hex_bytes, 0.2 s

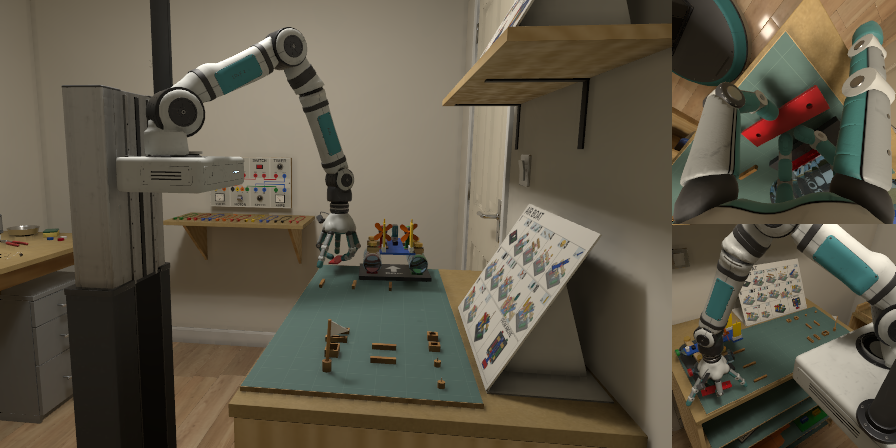R 12 341 1487, 0 100 0, 96 0 -26, 28, tips 0 -24 133, 101 -33 139, 11 18 132, -11 18 132, -99 -32 140. Base. Camera 1245, 0 15 99, 100 -1 0

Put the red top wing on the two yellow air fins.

7DB8365A38067FD982EB28008008007F380880880080080080080080083E80C828800800800
